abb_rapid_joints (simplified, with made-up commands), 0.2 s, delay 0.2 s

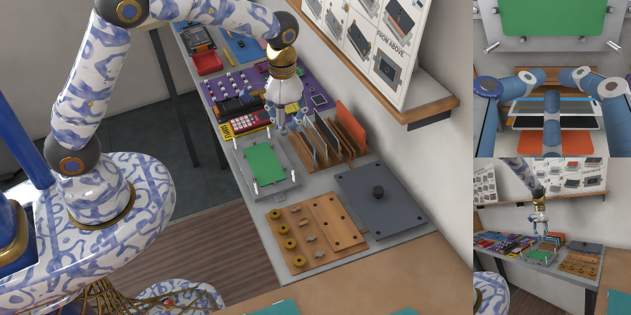R joints 10 30 9 96 -6 58 -52, 522 -28 961, -7 0 -100, 60 80 -5, 16, tips 0 -16 146, 13 8 146, -14 8 146. Torso joints 541. Base. Camera 189 -841 1695, 18 72 -68, 91 -38 -17
MoveAbsJ [10.0,30.2,9.1,96.5,-5.7,58.0,-52.1], v10, fine, tool0;
g_MoveTo 16.0;
Set_thumb [0.0,-16.1,146.2];
Set_index [13.2,7.8,146.1];
Set_middle [-14.4,8.0,146.1];
Set_torso [540.7];
Set_base [0.0,0.0,0.0];

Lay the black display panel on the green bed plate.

MoveAbsJ [8.8,29.9,8.0,97.8,-8.2,41.9,-49.8], v200, fine, tool0;
g_MoveTo 17.1;
Set_thumb [0.0,-15.8,146.1];
Set_index [14.3,8.6,146.9];
Set_middle [-14.5,8.5,146.9];
